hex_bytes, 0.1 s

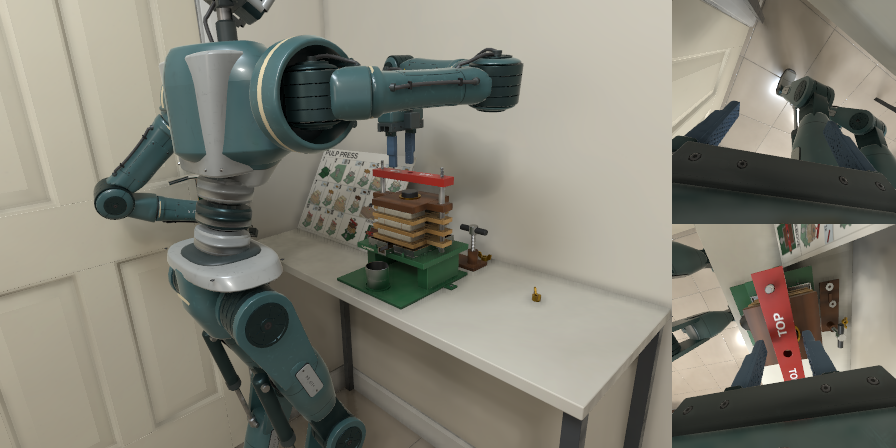R 147 179 1048, -1 100 -1, 77 1 64, 48. L -299 523 1143, 4 99 -10, 83 -9 -55, 110. Base. Camera 1239, -2 30 95, 100 7 0

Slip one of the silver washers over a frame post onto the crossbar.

7FD7FC7C0800800800914800800800800800800000800800800
